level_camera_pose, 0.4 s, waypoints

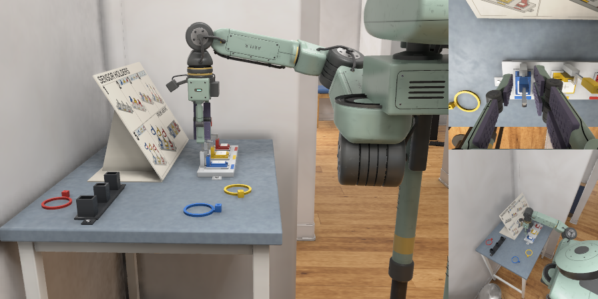R -65 267 1145, -2 100 1, 7 -1 100, 30. Base. Camera 369, -1 26 97, 100 2 0
R484567536498600501507499600030 B500500500

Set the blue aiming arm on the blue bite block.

R481552537
